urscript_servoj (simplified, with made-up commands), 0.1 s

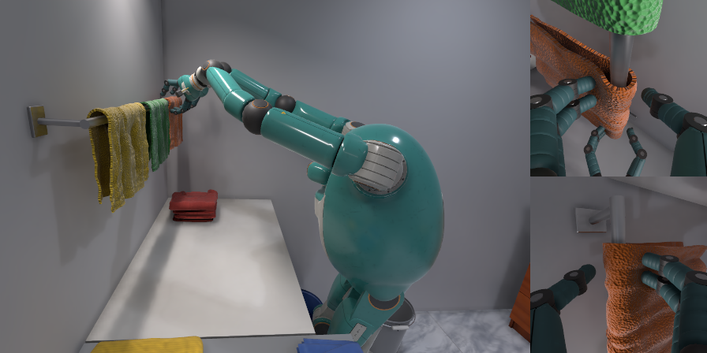R joints 107 48 -57 46 65 -61 -167, 784 -265 1286, 85 1 -53, -52 -17 -83, 50, tips 0 -35 145, 12 33 146, -12 33 147. L joints 114 14 -47 38 -133 62 50, 733 -94 1286, 83 -27 -49, 53 16 83, 50, tips 0 34 145, 12 -33 146, -12 -33 146. Torso joints 477. Base. Camera 170 946 1356, 16 -94 -29, -98 -19 6
right: servoj([1.8706, 0.8372, -1.0034, 0.8040, 1.1280, -1.0678, -2.9122])
right: rq_move(153)
right: set_thumb([0.000, -0.035, 0.145])
right: set_index([0.012, 0.033, 0.146])
right: set_middle([-0.012, 0.033, 0.147])
left: servoj([1.9900, 0.2441, -0.8135, 0.6666, -2.3181, 1.0777, 0.8686])
left: rq_move(154)
left: set_thumb([0.000, 0.034, 0.145])
left: set_index([0.012, -0.033, 0.146])
left: set_middle([-0.012, -0.033, 0.146])
set_torso([0.477])
set_base([0.000, 0.000, 0.0000])

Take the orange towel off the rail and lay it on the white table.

right: servoj([1.8706, 0.8288, -1.0041, 0.7901, 1.1266, -1.0606, -2.9170])
right: set_thumb([0.000, -0.034, 0.145])
right: set_index([0.012, 0.032, 0.146])
left: servoj([1.9912, 0.2379, -0.8138, 0.6499, -2.3170, 1.0666, 0.8623])
left: set_thumb([0.000, 0.034, 0.146])
left: set_index([0.012, -0.032, 0.146])
set_base([0.000, 0.000, 0.0005])
